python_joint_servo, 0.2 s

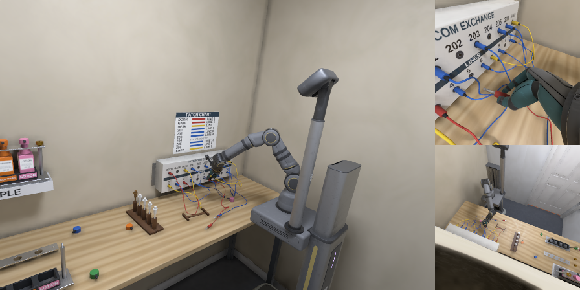R joints -26 30 8 100 125 -50 -11, 535 169 162, 53 25 -81, 10 -97 -24, 4, tips 13 27 104, 13 49 105, 5 38 53. Torso joints 580. Base. Camera -504 1164 777, 68 -68 -26, -68 -73 11
arm.servo_j([-0.455, 0.532, 0.131, 1.754, 2.174, -0.871, -0.187])
arm.gripper.move(0.004)
arm.move_thumb(0.013, 0.027, 0.104)
arm.move_index(0.013, 0.049, 0.105)
arm.move_middle(0.005, 0.038, 0.053)
torso.move(0.580)
base.move(0.000, 0.000, 0.000)

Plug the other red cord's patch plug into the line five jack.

arm.servo_j([-0.403, 0.748, 0.105, 1.545, 2.196, -0.870, -0.183])
arm.gripper.move(0.000)
arm.move_thumb(0.015, 0.040, 0.100)
arm.move_index(0.015, 0.038, 0.101)
arm.move_middle(0.005, 0.038, 0.054)
